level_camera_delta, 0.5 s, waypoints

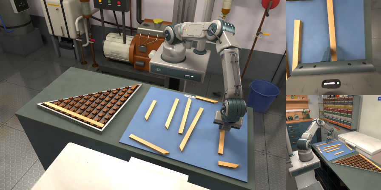R 387 761 690, 14 91 38, 94 0 -34, 18. Base. Camera 791, 0 63 77, 100 0 0

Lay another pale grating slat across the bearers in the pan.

R499473501500500500482 B500500500
